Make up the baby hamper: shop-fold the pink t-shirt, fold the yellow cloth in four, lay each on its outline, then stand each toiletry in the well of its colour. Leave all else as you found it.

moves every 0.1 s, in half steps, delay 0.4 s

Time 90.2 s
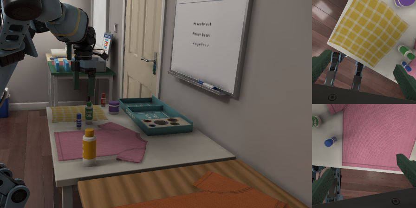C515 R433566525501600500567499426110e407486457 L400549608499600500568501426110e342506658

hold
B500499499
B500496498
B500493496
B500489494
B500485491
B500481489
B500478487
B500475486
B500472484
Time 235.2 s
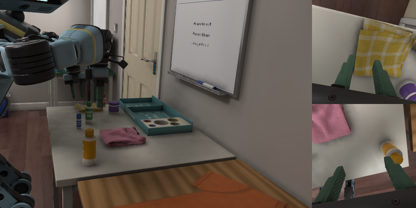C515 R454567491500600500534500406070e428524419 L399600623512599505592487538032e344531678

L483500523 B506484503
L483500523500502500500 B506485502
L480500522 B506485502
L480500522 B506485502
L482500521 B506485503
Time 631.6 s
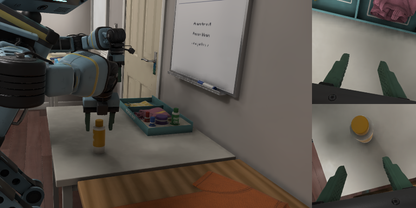C515 R458586478491596528595500531064e434530391 L455569602505600502538500408052e392530651

R500506511500506500500 L446492551499500504500
R499506509500506500500 L456496543499500504503
R500504506500506500500 L466498531
L479498518499500503500
R501500502500502500500 L490498508
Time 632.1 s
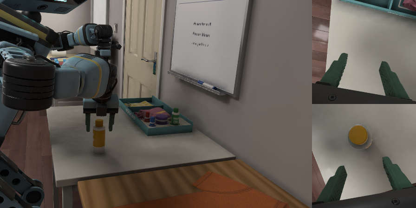C515 R457588482492596528597500526064e438531393 L433566622502600501538500408057e368530662

hold
R500500500
hold
hold
R499504504
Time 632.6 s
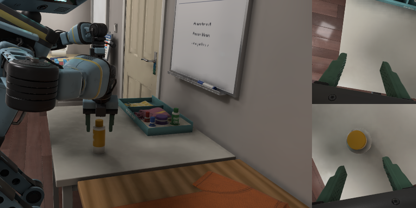C515 R457589484494596529598500522064e439532394 L425565629500600500538500407060e359529664

R497508510
R496512518
R494514525
R493516530500502500500
R493518530
R493518530
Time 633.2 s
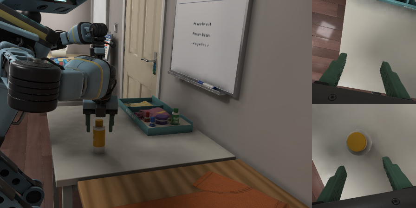C515 R457590484494596529598500522064e440532395 L425565629500600500538500407060e359529664

R495518527
R495512521
R496508512
R498504505
hold
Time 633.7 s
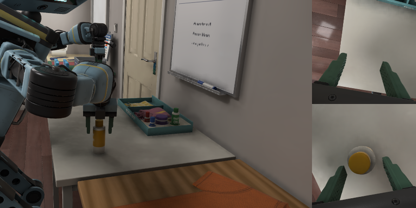C515 R455594492494596529598500521064e447537400 L425565629500600500538500407060e359529664

hold
R500500500500500500496
hold
R500500500500500500496
R500500500500500500496
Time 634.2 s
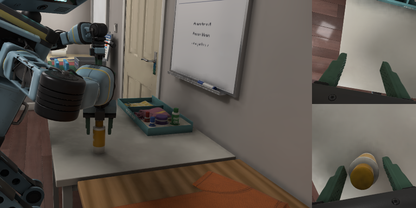C515 R454596495494596529598500521064e450539403 L425565629500600500538500407060e359529664

R500500500500500500496
R500500500500500500496
R500500500500500500496
R500500500500500500496
R500500500500500500496
